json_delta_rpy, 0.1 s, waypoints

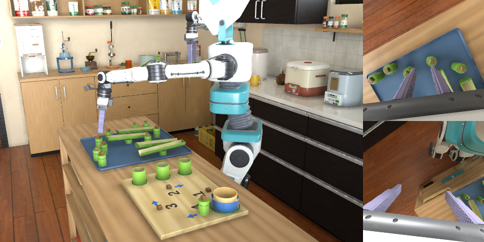R 299 -270 374, 0 0 -100, 0 100 0, 128. L 635 328 113, 15 5 -99, 34 -94 0, 42. Base. Camera -137 1858 656, 22 -93 -29, -97 -23 -1

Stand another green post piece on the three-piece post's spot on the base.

{"right": {"position": {"x": 0.0, "y": -0.4, "z": 0.0}, "rotation": {"roll": 0.1, "pitch": 0.0, "yaw": 0.0}}, "left": {"position": {"x": 28.5, "y": -21.5, "z": -19.5}, "rotation": {"roll": 0.0, "pitch": -0.4, "yaw": -0.1}}}
